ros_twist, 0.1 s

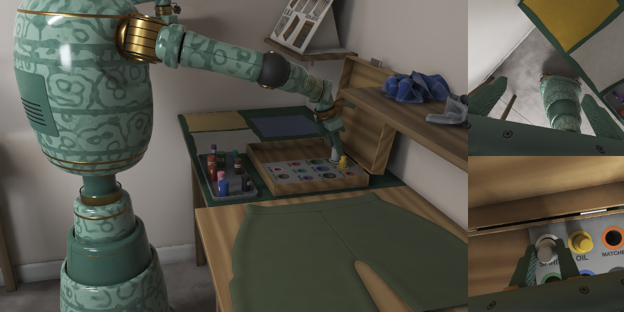R 605 -455 77, 31 -17 -94, -49 -87 0, 29. L 492 269 339, 0 0 -100, 0 -100 0, 110. Base. Camera -628 -1202 630, 66 65 -38, 70 -71 -1

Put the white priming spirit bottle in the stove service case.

right_twist: {linear: {x: 0.007, y: -0.003, z: -0.021}, angular: {x: 0.00, y: 0.00, z: 0.00}}
right_gripper: {position: 0.026}
left_twist: {linear: {x: 0.000, y: 0.000, z: 0.000}, angular: {x: 0.00, y: 0.00, z: 0.00}}
left_gripper: {position: 0.110}
cmd_vel: {linear: {x: 0.000, y: 0.000}, angular: {z: 0.00}}
